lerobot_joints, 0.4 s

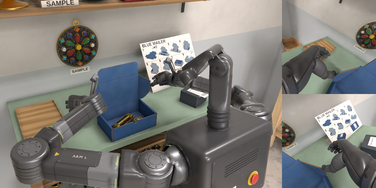R joints 79 46 -59 118 25 -84 131, 617 -168 964, 65 51 -57, 62 -79 0, 61, tips 16 9 125, 21 84 125, 4 84 125, -13 84 121, -28 86 109. L joints 105 57 -91 119 33 -69 145, 616 210 964, 65 -50 -57, -61 -79 0, 60, tips 15 -10 124, 21 -85 126, 4 -84 125, -12 -85 121, -28 -87 109. Torso joints 173. Base. Camera -315 526 1569, 72 -48 -51, -54 -84 4
{"right_j1.pos": 78.5, "right_j2.pos": 45.7, "right_j3.pos": -59.2, "right_j4.pos": 118.0, "right_j5.pos": 25.1, "right_j6.pos": -83.7, "right_j7.pos": 131.1, "right_grip.pos": 63, "right_thumb_x.pos": 15.5, "right_thumb_y.pos": 8.5, "right_thumb_z.pos": 124.7, "right_index_x.pos": 20.9, "right_index_y.pos": 84.2, "right_index_z.pos": 125.1, "right_middle_x.pos": 3.9, "right_middle_y.pos": 84.0, "right_middle_z.pos": 125.1, "right_ring_x.pos": -12.9, "right_ring_y.pos": 84.5, "right_ring_z.pos": 121.3, "right_little_x.pos": -27.8, "right_little_y.pos": 86.4, "right_little_z.pos": 109.5, "left_j1.pos": 104.6, "left_j2.pos": 57.0, "left_j3.pos": -91.3, "left_j4.pos": 118.6, "left_j5.pos": 32.7, "left_j6.pos": -69.4, "left_j7.pos": 144.9, "left_grip.pos": 62, "left_thumb_x.pos": 14.6, "left_thumb_y.pos": -9.5, "left_thumb_z.pos": 124.2, "left_index_x.pos": 20.9, "left_index_y.pos": -84.5, "left_index_z.pos": 125.5, "left_middle_x.pos": 4.0, "left_middle_y.pos": -84.4, "left_middle_z.pos": 125.3, "left_ring_x.pos": -12.3, "left_ring_y.pos": -85.1, "left_ring_z.pos": 121.5, "left_little_x.pos": -27.9, "left_little_y.pos": -87.1, "left_little_z.pos": 108.9, "t1.pos": 173.1, "forward.pos": 0.0, "left.pos": 0.0, "turn_left.pos": 0.0}

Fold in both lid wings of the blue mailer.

{"right_j1.pos": 78.5, "right_j2.pos": 42.5, "right_j3.pos": -60.1, "right_j4.pos": 120.3, "right_j5.pos": 23.7, "right_j6.pos": -87.7, "right_j7.pos": 132.5, "right_grip.pos": 68, "right_thumb_x.pos": 17.5, "right_thumb_y.pos": 3.9, "right_thumb_z.pos": 124.5, "right_index_x.pos": 20.8, "right_index_y.pos": 83.8, "right_index_z.pos": 125.1, "right_middle_x.pos": 3.9, "right_middle_y.pos": 83.9, "right_middle_z.pos": 125.1, "right_ring_x.pos": -12.9, "right_ring_y.pos": 84.7, "right_ring_z.pos": 121.3, "right_little_x.pos": -27.7, "right_little_y.pos": 86.4, "right_little_z.pos": 109.5, "left_j1.pos": 105.1, "left_j2.pos": 54.5, "left_j3.pos": -92.0, "left_j4.pos": 121.2, "left_j5.pos": 32.6, "left_j6.pos": -72.3, "left_j7.pos": 147.3, "left_grip.pos": 69, "left_thumb_x.pos": 16.4, "left_thumb_y.pos": -2.9, "left_thumb_z.pos": 124.2, "left_index_x.pos": 21.0, "left_index_y.pos": -84.3, "left_index_z.pos": 125.5, "left_middle_x.pos": 4.0, "left_middle_y.pos": -83.9, "left_middle_z.pos": 125.2, "left_ring_x.pos": -13.0, "left_ring_y.pos": -85.2, "left_ring_z.pos": 121.5, "left_little_x.pos": -27.9, "left_little_y.pos": -88.0, "left_little_z.pos": 108.8, "t1.pos": 174.8, "forward.pos": 0.0, "left.pos": -0.2, "turn_left.pos": 0.0}
